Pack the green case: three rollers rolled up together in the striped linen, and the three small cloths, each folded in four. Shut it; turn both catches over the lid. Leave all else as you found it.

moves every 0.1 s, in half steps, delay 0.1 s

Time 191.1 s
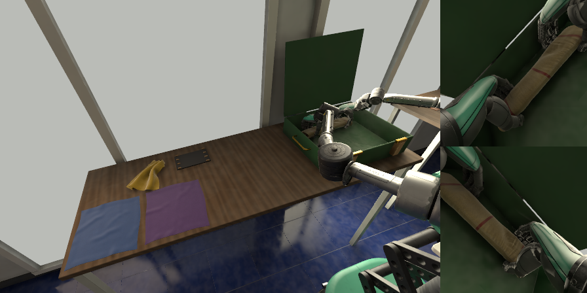C539 R649667491499600501443499582051t515514624i521580625m504580625r487579622l473582609e730610418 L606665474500600503509503400051t515486624i521420625m504421625r487420622l473418609e580617368

Ri500499500 Lt500499501
hold
Rt500501500i500498500 Lt501499500
hold
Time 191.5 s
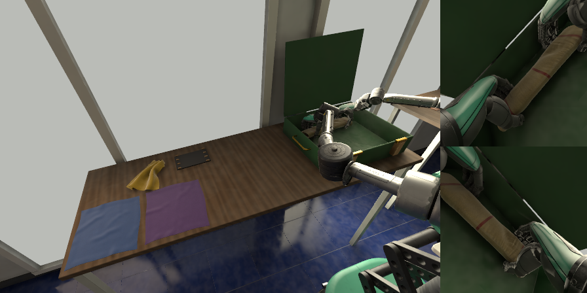C539 R649667491499600501443499582051t515514624i521580625m504580625r487579622l473582609e730610418 L606665474500600503509503400050t515486625i521420625m504421625r487420622l473418609e580617368

R500500500i501498500 L501500498
Lt500499500
Rt500502500
Lt499500500
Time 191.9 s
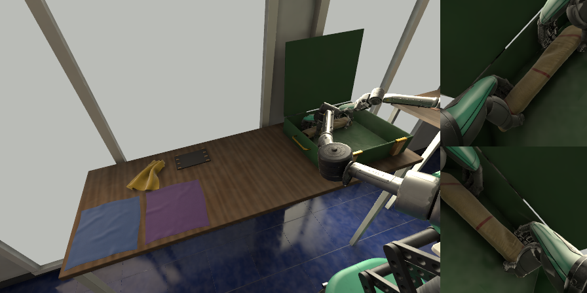C539 R649667491499600501443499582050t515514624i522579625m504580625r487579622l473582609e730611418 L606665474500600503509503400049t515485624i521420625m504421625r487420622l473418609e580617368

hold
L500500500
Ri499499500
Rt500501500
Rt500501500
Rt500501501
hold
Rt500498500i500502500m500503500r500503500l500503500 Lt500503500i500498500m500497500r500498500l500497500
R501500498t500491500i500509500m500508500r500509500l500509500 Lt500509500i500492500m500491500r500492500l500492500
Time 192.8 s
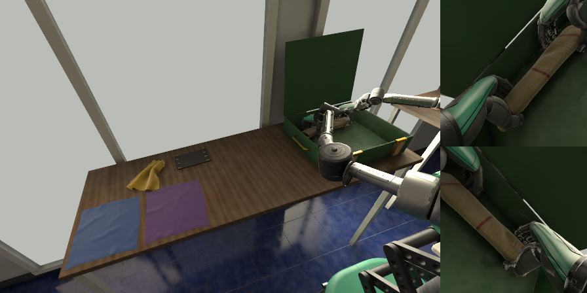C539 R649667491499600501443499582051t515514625i521579625m504580625r487580622l473583609e730611418 L606665474500600503509503400051t515486624i521420625m504420625r487419622l473417609e580617368

Rt500484499i500516500m500513500r500514500l500510499 L499498497t500514500i500487500m500486500r500487500l500491499
Rt500488500i500511500 Li500489500
R499498497l500504498 Ll500495498
Rt500499500
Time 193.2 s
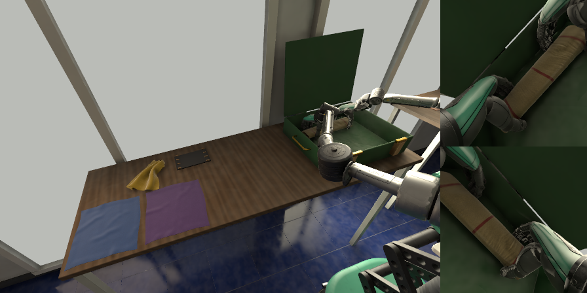C539 R649667491499600501443499582078t515500625i521593625m504593625r487594622l472593608e730611418 L606665474500600503509503400077t515499624i521407626m504407625r487407622l473408608e580617368

hold
R501498498 L501498498
R502498497
R503498495 L502498497
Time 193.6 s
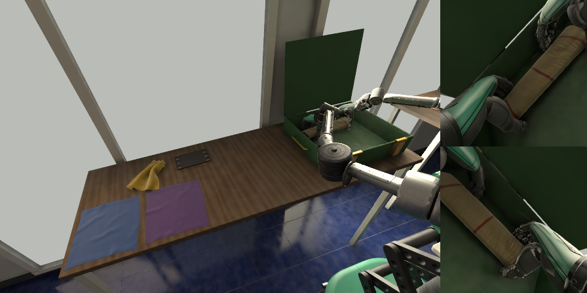C539 R649667491499600501443499582078t515500625i521593625m504593625r487594622l473591608e730610418 L606665474500600502509502400078t515500624i521407626m504407625r487407622l473406608e580617368

R503498495 L502498497
R502498497 L502498497
R502498497 L500498496
R502498497
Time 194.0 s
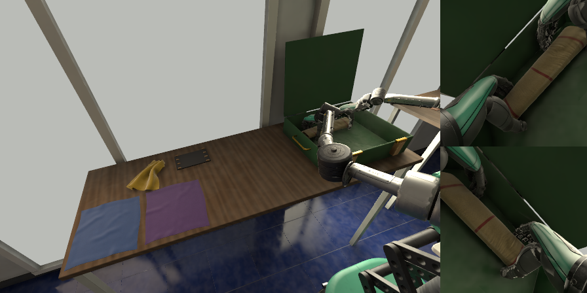C539 R649667490499600501443499582078t515500625i521593625m504593625r487594622l473591608e731610418 L607665474500600503509503400078t515500624i521407626m504407625r487407622l473406608e580617368

hold
hold
hold
R498492499 L500492500
R498484499 L500484500
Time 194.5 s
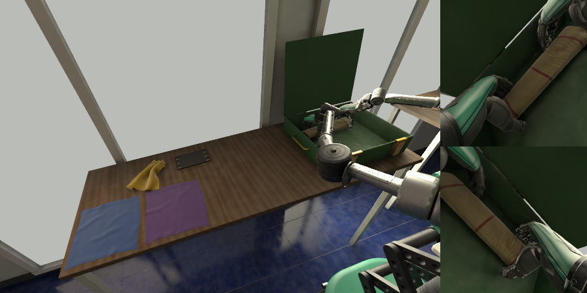C539 R649667489499600501443499582078t515500625i521593625m504593625r487594622l473591608e732610418 L607665473500600503509502400078t515500624i521407626m504407625r487407622l473406608e579617367

R499474497 L500474500
R501468498 L501468498e496480500
R500464500 L500464500
R500464500 L502464501
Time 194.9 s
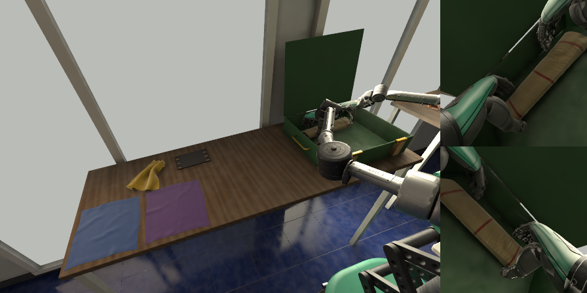C539 R649661489499600501443498582078t515500625i521593625m504593625r487594622l473591608e732607418 L607658473500600503509503400078t515500624i521407626m504407625r487407622l473406608e579614367

R501470498 L500468500
R500472500 L501470498
R500478500 L500478500
R500484500 L502484501
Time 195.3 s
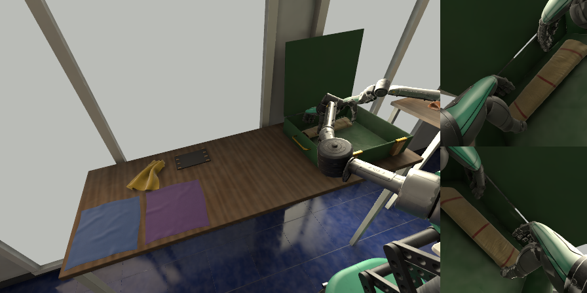C539 R649656489499600501443499582078t515500625i521593625m504593625r487594622l473591608e733606418 L607653473500600503509503400078t515500624i521407626m504407625r487407622l473406608e579612368

L500492500
R500496500
hold
hold
hold
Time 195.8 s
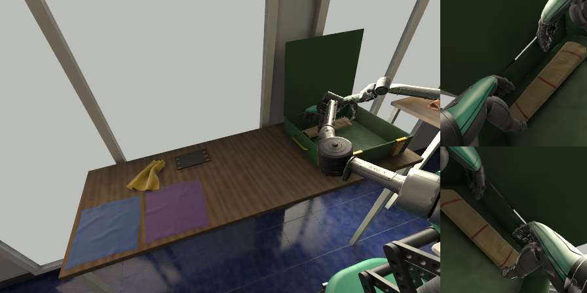C539 R649654489499600501443499582078t515500625i521593625m504593625r487594622l473591608e732605419 L607652473500600503509503400078t515500624i521407626m504407625r487407622l473406608e579611368

R500482496t500502500i500498500m500497500r500498500l499497501 L501482498t500497500i500502500m500503500r500503500l500503501
R501462494t500507500i500492500m500491500r500492500l499491501 L502464497t500492500i500507500m500509500r500508500l500509502
R502434489t500511500i500488500m500488500r500489500l500489500 L504438493500502500500t500488500i500511500m500512500r500512500l500513501
R504422481t500510500i500489500m500488500r500489500l500493499 L505426487t500488500i500511500m500512500r500512500l499509500
R508420466500502500500t500510500i500495500m500495500r500494500l500499499 L509420473500502500500t500490500i500510500m500505500r500505500
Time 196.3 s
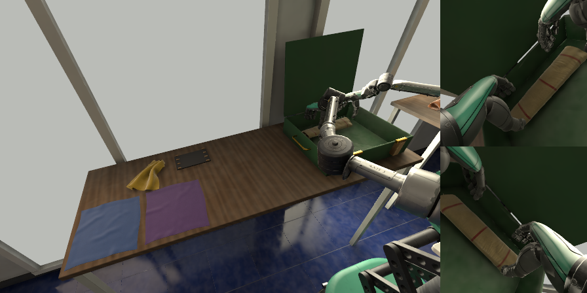C539 R649646488499600501443499582060t515508625i521583626m504583625r487585622l473580610e734600419 L607644472500600502508502400059t515491624i521416626m504417625r487417622l473420611e578608368

R514432448498502499500t500503500i500495500m500495500r500495500l499500500 L513432457t500497500i500505500m500505500r500505500l499500499e477472484
R516452431498502499500t500503500i500496500r500496500 L519448439497502501500t500497500i500503500r500503500e468478472
R519470419t500499500i500499500m499500500l500499500 L525466429i500502500m500502500e465484468
R520482412t500506499i500497500m500499500 L527478421498502499500t501491499i500506499m500502499
